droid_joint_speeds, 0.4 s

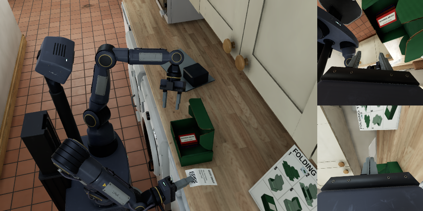R joints 34 -8 -10 140 -72 -62 115, 408 -308 185, 97 26 0, 0 0 -100, 0. L joints -34 22 -26 77 26 95 66, 419 60 231, -24 -55 -80, 84 -54 12, 52. Torso joints 472. Base. Camera 221 -878 1164, 11 71 -69, 98 -19 -5

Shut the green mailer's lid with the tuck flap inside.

[0.00, 0.00, 0.00, 0.00, 0.00, 0.00, 0.00, 1.00, 0.30, 0.15, -0.04, -0.14, 0.90, 0.02, 0.88, 0.52, 0.000, 0.000, 0.000, 0.000]
